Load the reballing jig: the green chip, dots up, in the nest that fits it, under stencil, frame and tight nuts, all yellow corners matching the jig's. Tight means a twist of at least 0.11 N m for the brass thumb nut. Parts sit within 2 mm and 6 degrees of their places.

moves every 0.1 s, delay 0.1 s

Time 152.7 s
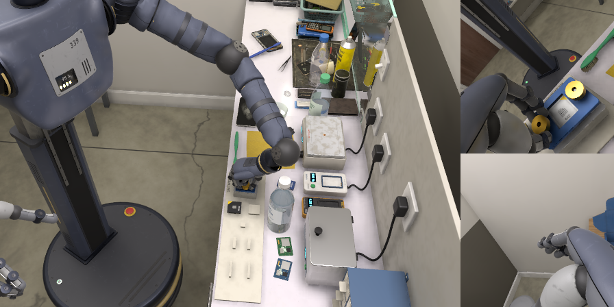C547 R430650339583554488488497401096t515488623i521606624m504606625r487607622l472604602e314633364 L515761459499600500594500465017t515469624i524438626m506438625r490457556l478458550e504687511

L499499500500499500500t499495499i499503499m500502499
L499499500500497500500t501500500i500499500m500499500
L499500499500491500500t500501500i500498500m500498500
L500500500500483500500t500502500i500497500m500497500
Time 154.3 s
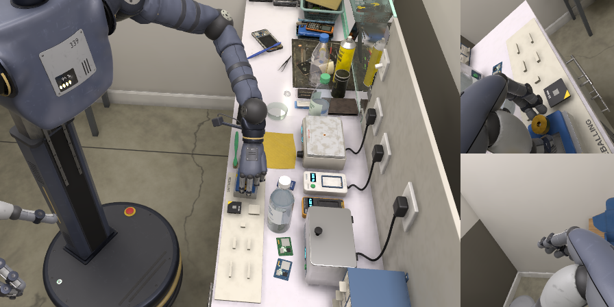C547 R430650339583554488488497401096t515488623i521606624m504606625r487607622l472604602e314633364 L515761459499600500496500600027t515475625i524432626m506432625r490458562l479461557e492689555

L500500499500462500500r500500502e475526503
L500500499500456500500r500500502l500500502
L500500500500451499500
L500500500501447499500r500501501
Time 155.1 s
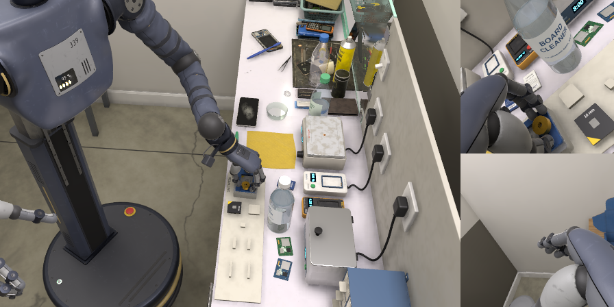C547 R430650339583554488488497401096t515488623i521606624m504606625r487607622l472604602e314633364 L515761459500600499401500513027t515475625i524432626m506432625r490459565l478461560e466717541

L499500500502444501500e483514435
L498500499502455501500
L498500499502469500500
L499500499501484500500
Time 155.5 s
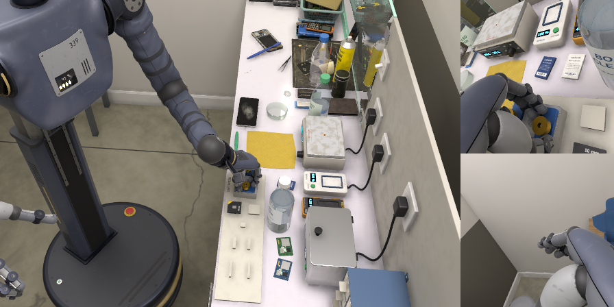C547 R430650339583554488488497401096t515488623i521606624m504606625r487607622l472604602e314633364 L515761459500600499421499439027t515475625i524432626m506432625r490460566l478461560e459724516

hold
hold
hold
L500500500500501500500t500494500i499506500m500505500
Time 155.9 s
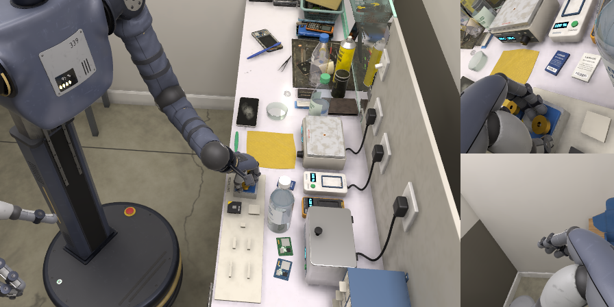C547 R430650339583554488488497401096t515488623i521606624m504606625r487607622l472604602e314633364 L515761459500600500430500428027t515475625i524432626m506432625r490460566l478461560e458724511

L500500500500502500500
L500500501500504500500t499494500i500506500m500505500
L499500501500508500500t500495499i500503499m500502499
L499500500500516500500t500488496i499505498m500505497r500500498l501499498
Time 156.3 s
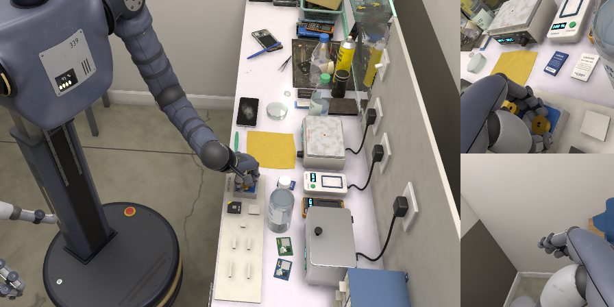C547 R430650339583554488488497401096t515488623i521606624m504606625r487607622l472604602e314633364 L515761459500600500428500431019t516471625i524437626m506436626r490460566l478461560e458724512

L500501500500526500500t501484494i498507497m500507496r500500497e508498529
L501500501500539500500t500487496r500500497l501500497
L501500501500550500500t501485495i499508497r500500497l501500497
L500500501500556500500t501482494m500508497r500500497e523478561
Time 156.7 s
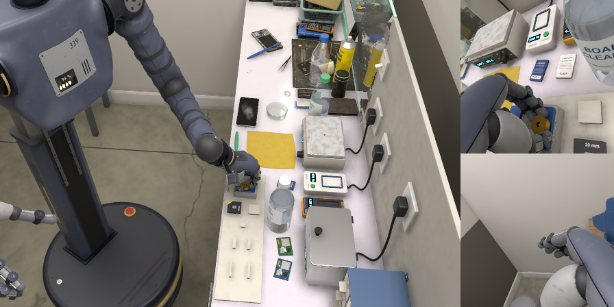C547 R430650338583554488488497401096t515488623i521606624m504606625r487607622l472604602e314633364 L515761459500600500407500463017t516469624i523438625m506437624r490460563l479460558e461723524

L500499501499557500500t501481494i499508498r500500497l500500498
L500500501499557501500r500500497l500500498
L500500501499557501500l500500498
L500500500499554500500t500482494r500499497l500499498
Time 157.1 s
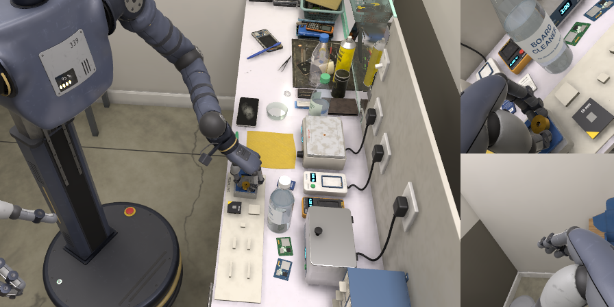C547 R430650339583554488488497401096t515488623i521606624m504606625r487607622l472604602e314633364 L514761459500600501410499544016t516468624i524438625m507437625r490460560l479460554e472711548

L500500500499550500500t500484494l500499498
L501500500499545501500e536459507
L501500500499540501500
L502500501499537501500r499499499l500499499
